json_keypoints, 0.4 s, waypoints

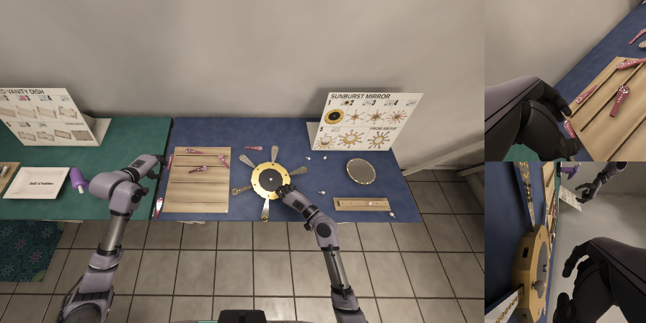R 418 -202 62, 86 2 -51, 15 95 29, 12, tips 15 27 108, 23 66 109, 5 44 74, -11 40 66, -27 38 59. L 472 351 134, 14 -3 -99, -96 26 -14, 34, tips 15 -22 125, 23 -72 125, 5 -71 125, -11 -40 66, -27 -38 59. Base. Head 0 66. Camera 220 0 786, 41 0 -91, 0 -100 0
{"right": {"points": [314.7, -204.4, 123.5, 415.2, -217.4, 57.3, 420.1, -186.9, 66.6], "thumb": [15.2, 27.3, 108.3], "index": [22.6, 65.6, 109.5], "middle": [5.0, 43.6, 74.0], "ring": [-11.3, 40.3, 65.9], "little": [-27.1, 37.8, 59.1]}, "left": {"points": [454.9, 355.0, 253.2, 445.5, 357.8, 130.5, 497.6, 343.8, 138.3], "thumb": [15.0, -22.2, 124.6], "index": [22.7, -71.8, 125.5], "middle": [5.0, -71.5, 125.2], "ring": [-11.3, -39.7, 65.8], "little": [-27.1, -37.7, 59.0]}, "base": [0.0, 0.0, 0.000], "head": [0.001, 1.150]}

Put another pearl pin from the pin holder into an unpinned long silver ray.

{"right": {"points": [314.5, -204.3, 131.8, 415.0, -218.0, 65.5, 420.1, -186.3, 75.2], "thumb": [15.2, 28.3, 108.3], "index": [22.6, 64.6, 109.5], "middle": [5.0, 43.8, 73.8], "ring": [-11.4, 40.3, 66.1], "little": [-27.2, 37.9, 58.9]}, "left": {"points": [454.9, 355.0, 253.2, 445.5, 357.9, 130.6, 497.7, 343.8, 138.4], "thumb": [15.1, -21.7, 124.7], "index": [23.1, -71.8, 125.5], "middle": [5.0, -71.5, 125.1], "ring": [-11.4, -39.7, 65.8], "little": [-27.4, -38.0, 58.4]}}
